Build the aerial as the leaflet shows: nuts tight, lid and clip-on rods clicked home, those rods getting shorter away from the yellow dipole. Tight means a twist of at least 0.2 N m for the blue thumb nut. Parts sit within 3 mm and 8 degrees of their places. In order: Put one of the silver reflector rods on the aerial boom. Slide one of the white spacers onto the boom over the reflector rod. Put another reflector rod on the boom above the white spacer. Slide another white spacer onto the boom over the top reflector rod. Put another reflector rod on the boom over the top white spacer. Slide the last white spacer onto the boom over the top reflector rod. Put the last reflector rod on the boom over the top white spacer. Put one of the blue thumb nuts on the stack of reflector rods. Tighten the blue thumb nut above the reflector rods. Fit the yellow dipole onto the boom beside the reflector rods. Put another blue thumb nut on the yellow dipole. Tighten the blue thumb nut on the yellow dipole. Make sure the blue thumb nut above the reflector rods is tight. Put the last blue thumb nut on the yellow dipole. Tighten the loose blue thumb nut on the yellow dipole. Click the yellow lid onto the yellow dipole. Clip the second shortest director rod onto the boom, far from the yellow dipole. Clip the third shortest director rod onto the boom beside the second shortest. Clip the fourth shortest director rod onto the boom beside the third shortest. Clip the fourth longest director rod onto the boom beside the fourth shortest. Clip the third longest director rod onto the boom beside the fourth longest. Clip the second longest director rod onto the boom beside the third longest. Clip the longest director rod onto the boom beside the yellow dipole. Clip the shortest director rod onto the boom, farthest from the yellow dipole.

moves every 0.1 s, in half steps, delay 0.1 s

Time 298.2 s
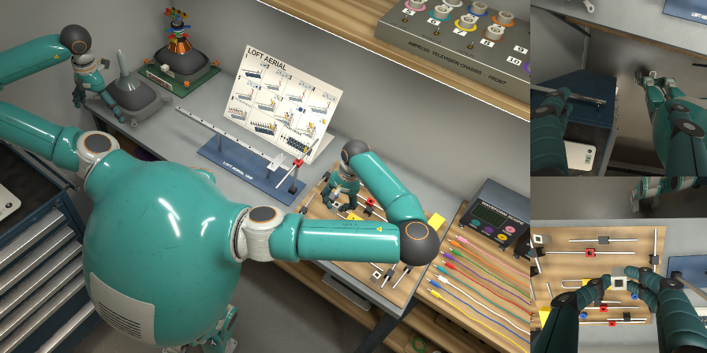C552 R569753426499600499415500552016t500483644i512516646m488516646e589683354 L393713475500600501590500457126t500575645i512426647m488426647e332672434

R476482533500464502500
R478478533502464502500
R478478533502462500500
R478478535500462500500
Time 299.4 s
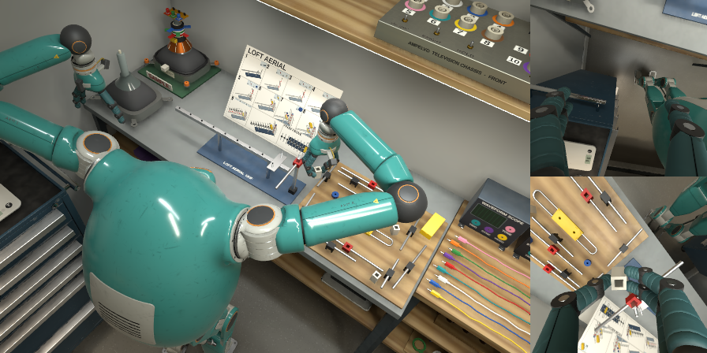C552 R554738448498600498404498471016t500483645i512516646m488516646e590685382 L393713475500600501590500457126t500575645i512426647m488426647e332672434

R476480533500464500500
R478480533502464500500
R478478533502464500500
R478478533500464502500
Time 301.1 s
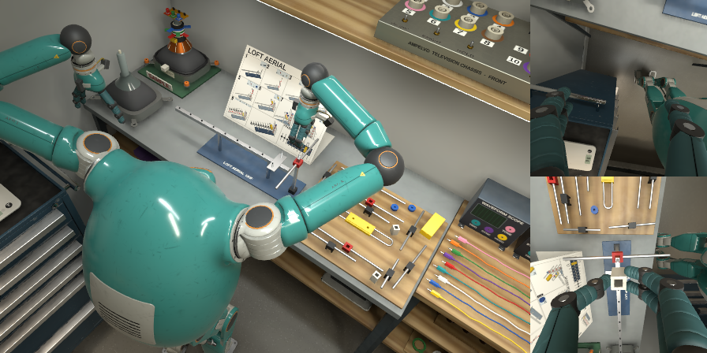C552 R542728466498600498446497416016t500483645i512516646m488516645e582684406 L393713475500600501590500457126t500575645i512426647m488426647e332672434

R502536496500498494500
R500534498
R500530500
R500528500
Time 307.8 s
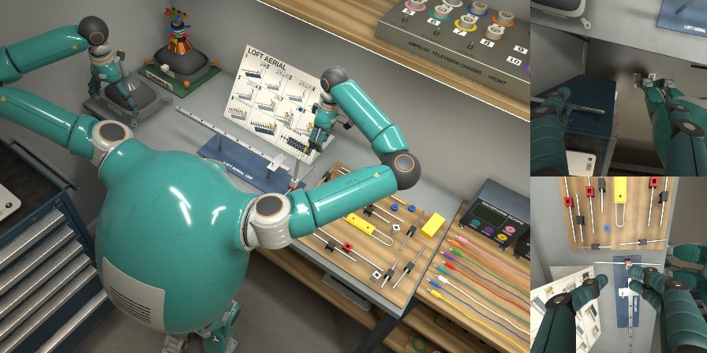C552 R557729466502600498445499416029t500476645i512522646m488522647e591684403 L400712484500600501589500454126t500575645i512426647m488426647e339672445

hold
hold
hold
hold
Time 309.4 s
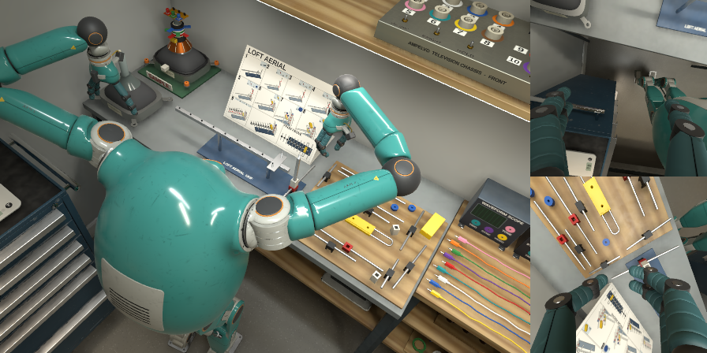C552 R568738468501600494409498458029t500476645i512522646m488522647e592688402 L400713484500600501589500454126t500575645i512426647m488426647e338672445

R526520506500538498500e502502494
R526520506500538498500e502506496
R526522504498538500500e502508498
R524522503498540500500e500504502
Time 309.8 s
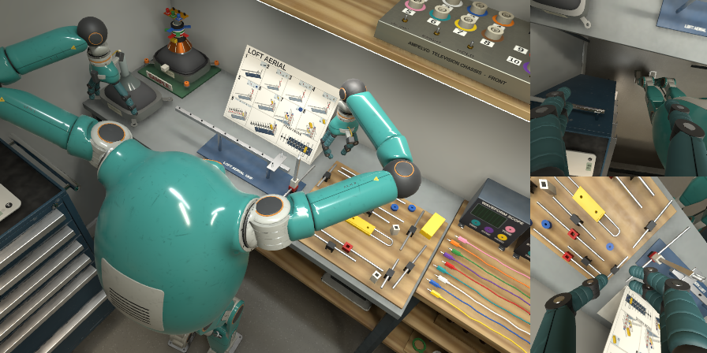C552 R573743469500600493401499486029t500476645i512522646m488522647e593689401 L400713484500600501589500454126t500575645i512426647m488426647e338672445

R524522503498538500500e502508498
R524520503498538498500e502510498
R526522504498538498500e502510502 L500500500
R526518506500538500500e500506500
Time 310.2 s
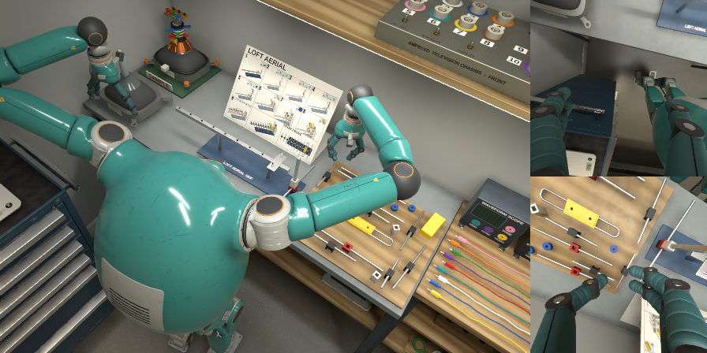C552 R579748469498600492401499515029t500476645i512522646m488522647e593691401 L400713484500600501589500454126t500575645i512426647m488426647e338672445

R526522506498538500500
R526520504498538498500
R524524503498538498500
R524520505498538498500
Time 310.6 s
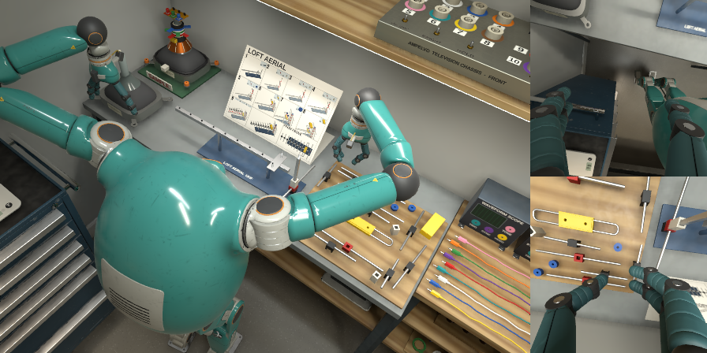C552 R584752470496600491410501543029t500476645i512522646m488522647e593693401 L400713484500600501589500454126t500575645i512426647m488426647e338672445

R526520504498538498500
R526522504498538498500
R526522504498538498500
R524522503498538496500
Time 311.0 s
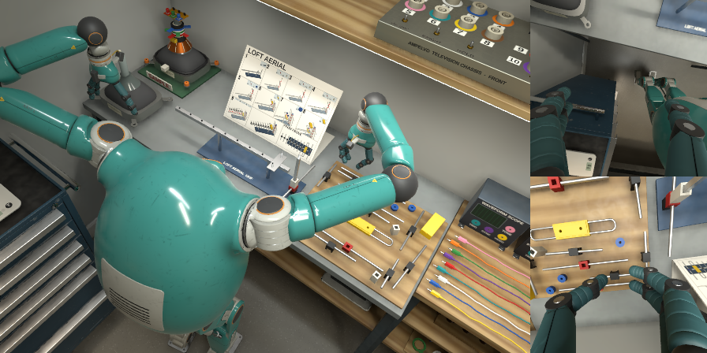C552 R590756471495599491426502567029t500476645i512522646m488522647e593695402 L400713484500600501589500454126t500575645i512426647m488426647e338672445

R524520503498538496500
R526520506498536496500
R526520506498536498500e497504510
R524522505498538498500e497504510
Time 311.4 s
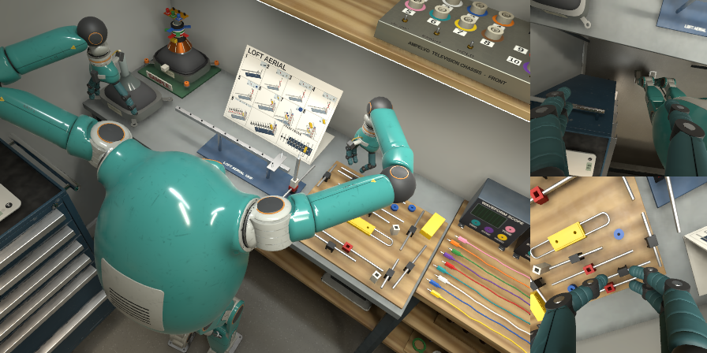C552 R595761472495599491448505585029t500476645i512522646m488522647e593697403 L400713484500600501589500454126t500575645i512426647m488426647e338672445

R524520503496538496500
R526520504496538496500
R526522504498538496500
R526522504498538496500
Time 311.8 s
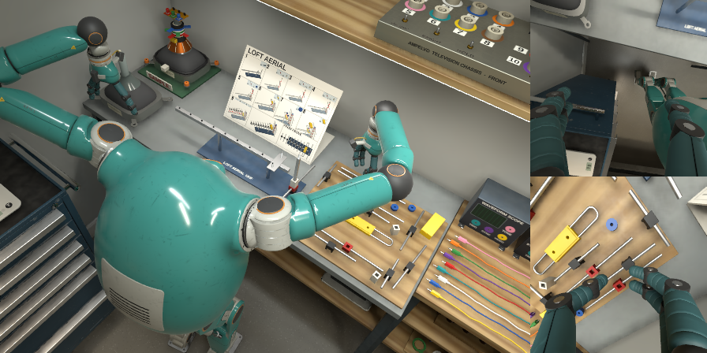C552 R601765473495599490474508596029t500476645i512522646m488522647e592699406 L400713484500600501589500454126t500575645i512426647m488426647e338672445

R526522504498538498500
R524522503498538498500
R524522503498538496500
R526520506496538496500
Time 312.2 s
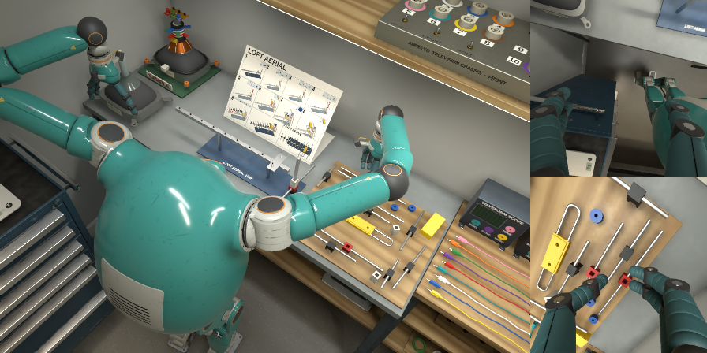C552 R606770474494599490504510599029t500476645i512522646m488522647e591702408 L400713484500600501589500454126t500575645i512426647m488426647e338672445

R526522506496538496500
R524522503498538496500
R524522503498536496500
R524518503498534498500
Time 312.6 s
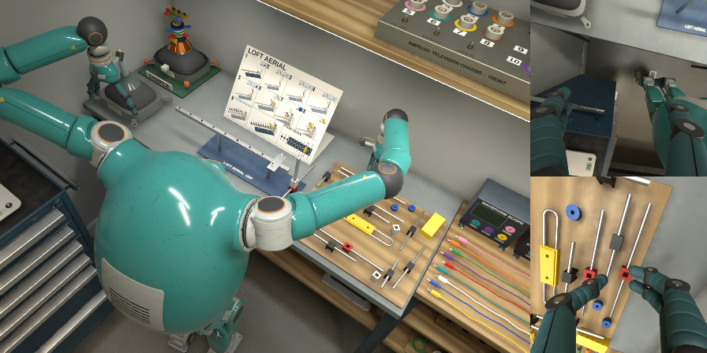C552 R612775475494599490532512594029t500476645i512522646m488522647e590705412 L400713484500600501589500454126t500575645i512426647m488426647e338672445

R520518503498532498500
R516514503498526496500e491502513
R512510503498516498500
R508502500500508498500
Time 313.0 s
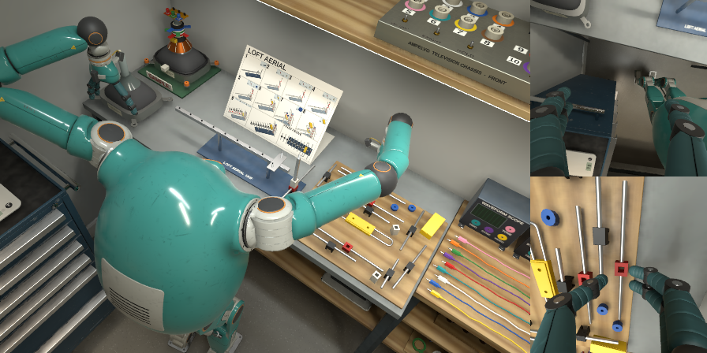C552 R616779476493599490553512584029t500476645i512522646m488522647e587708416 L400713484500600501589500454126t500575645i512426647m488426647e338672445

hold
R500500500500500500500
hold
hold
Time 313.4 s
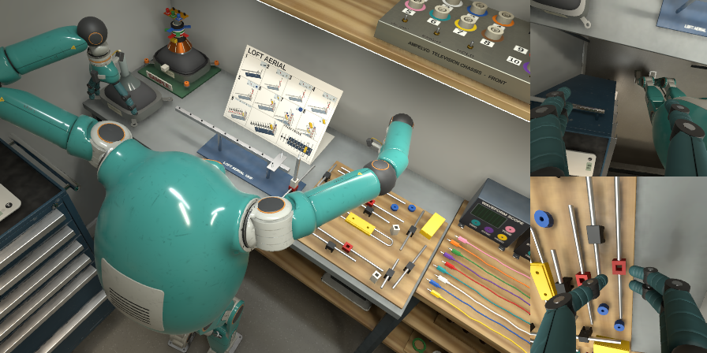C552 R617779476493599490557512582029t500476645i512522646m488522647e587708417 L400713484500600501589500454126t500575645i512426647m488426647e338672445

R498512502500502500500
R496526502500504500500
R496534502500504500500
R500530502
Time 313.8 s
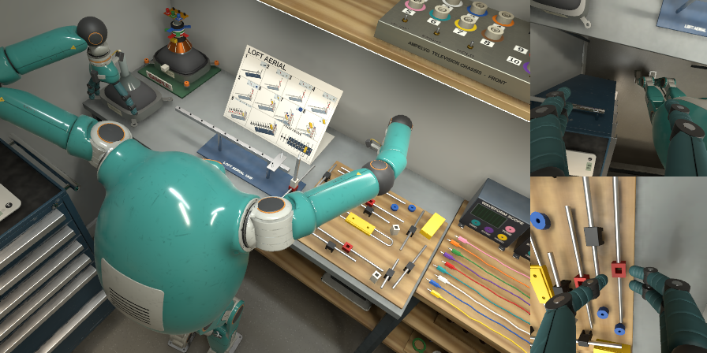C552 R616782476493599490558512581029t500476645i512522646m488522647e586710417 L400713484500600501589500454126t500575645i512426647m488426647e338672445

R500528500
R500524500
R500514500
R500506500
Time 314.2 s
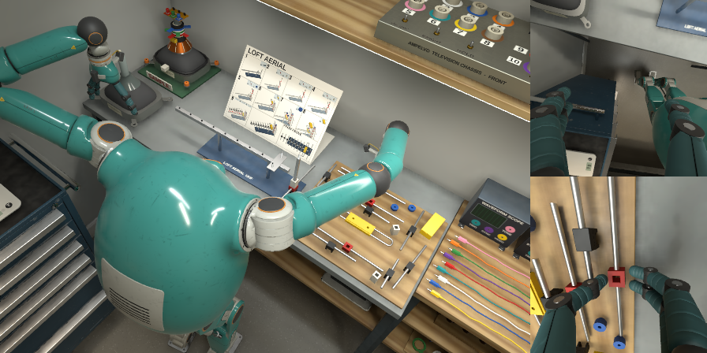C552 R616788476493599490558512580029t500476645i512522646m488522647e585713419 L400713484500600501589500454126t500575645i512426647m488426647e338672445

hold
hold
Rt500504500i500496500m500495500
hold
Rt500504500m500495500
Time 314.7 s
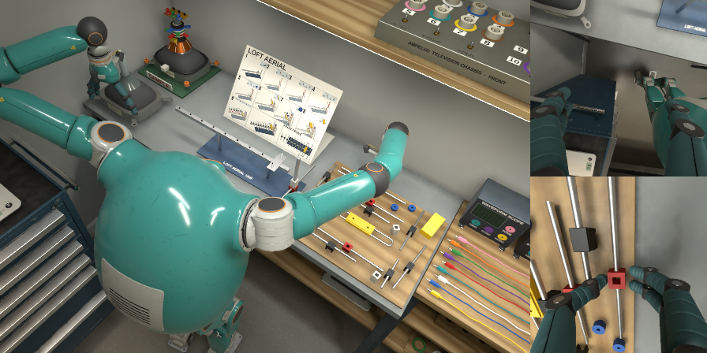C552 R616789476493599490558512580028t500477645i512522646m488522647e585714419 L400713484500600501589500454126t500575645i512426647m488426647e338672445

Rt500504500i500496500m500495500
Rt500499500i500496500m500500499
Rt500501500i500501500m500498499
Rt500506498i500497499m500495498
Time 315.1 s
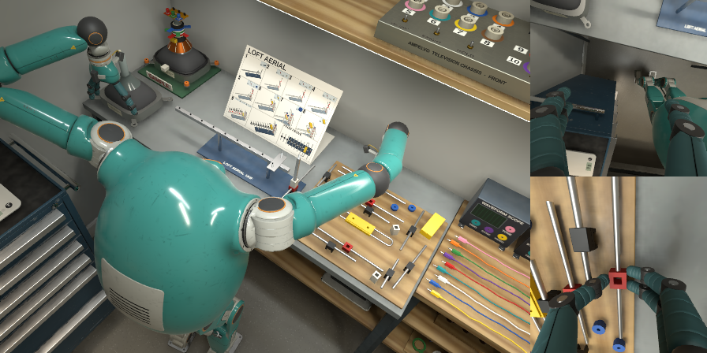C552 R616789476493599490558512580022t500479646i512518647m488518647e585714419 L400713484500600501589500454126t500575645i512426647m488426647e338672445

Rt500512496i500495498m500491498
R500496500t500514495i500491497m500489497
R500486500i500491497
R500474500i500490497m500489496
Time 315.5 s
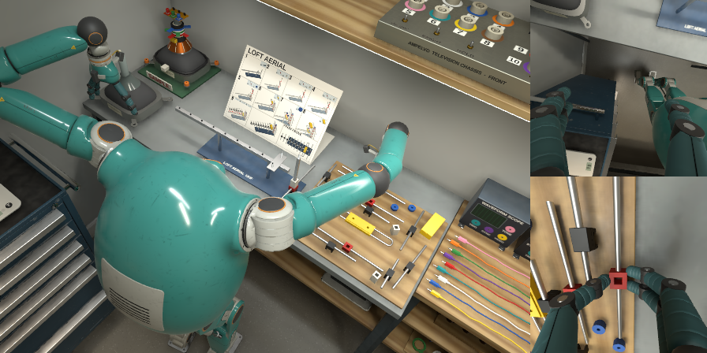C552 R616789476493599490558512580020t500481645i512518646m488517647e585714419 L400713484500600501589500454126t500575645i512426647m488426647e338672445

R500464500
R500460500
R500466500
R500476500
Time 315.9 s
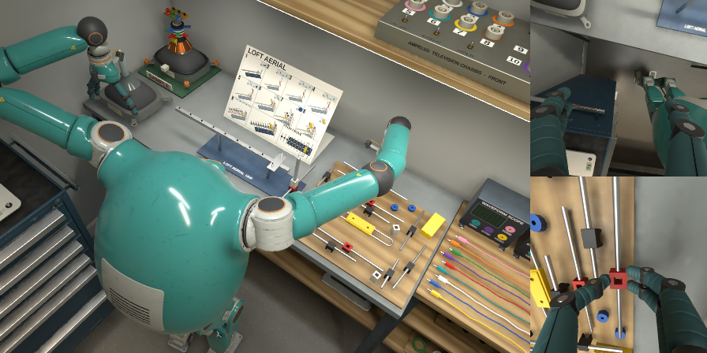C552 R616782476493599490558512580019t500481645i512518646m488517647e587710417 L400713484500600501589500454126t500575645i512426647m488426647e338672445

R500488500
hold
hold
R488484499500492500500
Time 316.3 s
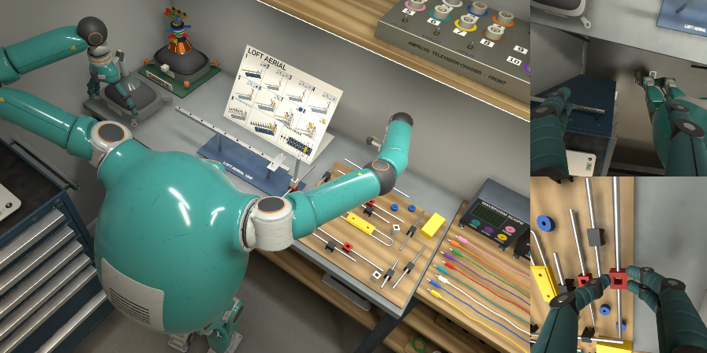C552 R616779476493599490558512580019t500481645i512518646m488517647e587708416 L400713484500600501589500454126t500575645i512426647m488426647e338672445

R474466496500484500500
R462446494502474500500e518458469
R452436491502468502500
R446428491502464502500
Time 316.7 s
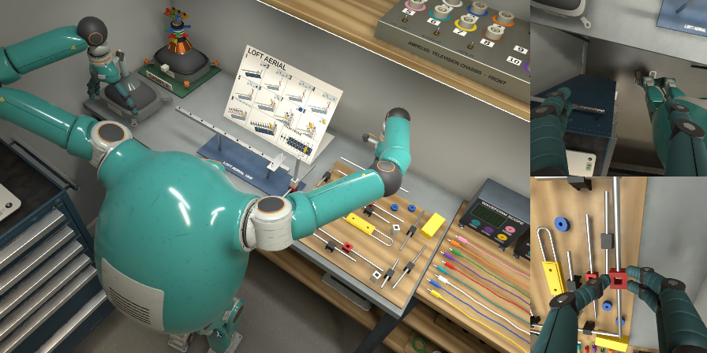C552 R611772475494599490549512587019t500481645i512518646m488517647e590703412 L400713484500600501589500454126t500575645i512426647m488426647e338672445

R446430491500462502500
R448428493500462502500
R446428493500464502500
R446428491500464500500
